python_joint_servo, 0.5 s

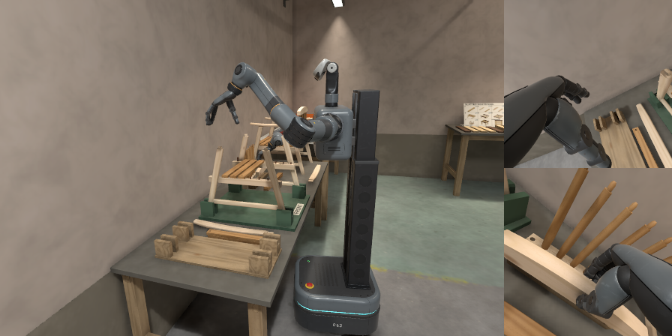R joints -21 68 3 101 56 -41 18, 469 -561 125, 0 0 -100, 99 -16 0, 20, tips 17 26 123, 25 63 125, 6 63 124, -14 63 121. L joints 52 82 -11 119 81 -97 45, 531 293 548, 0 0 -100, -100 0 0, 96, tips 17 13 122, 29 -106 123, 6 -107 125, -18 -107 121. Torso joints 593. Base. Camera 201 1554 703, 16 -95 -27, -99 -16 -4
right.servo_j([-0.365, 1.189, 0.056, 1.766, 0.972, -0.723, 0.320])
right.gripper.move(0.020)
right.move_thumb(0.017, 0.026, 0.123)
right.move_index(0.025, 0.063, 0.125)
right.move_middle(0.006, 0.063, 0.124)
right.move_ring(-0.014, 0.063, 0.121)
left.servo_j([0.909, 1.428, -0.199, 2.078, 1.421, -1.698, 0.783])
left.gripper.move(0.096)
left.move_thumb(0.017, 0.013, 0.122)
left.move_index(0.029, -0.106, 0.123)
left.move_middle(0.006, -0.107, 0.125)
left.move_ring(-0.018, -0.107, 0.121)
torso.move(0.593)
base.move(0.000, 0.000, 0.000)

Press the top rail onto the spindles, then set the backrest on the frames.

right.servo_j([-0.309, 1.358, 0.219, 1.775, 1.231, -0.901, 0.234])
right.gripper.move(0.005)
right.move_thumb(0.021, 0.058, 0.111)
right.move_index(0.023, 0.043, 0.118)
right.move_middle(0.006, 0.055, 0.121)
right.move_ring(-0.014, 0.058, 0.119)
left.servo_j([0.906, 1.430, -0.197, 2.078, 1.422, -1.697, 0.782])
base.move(0.000, 0.000, 0.001)
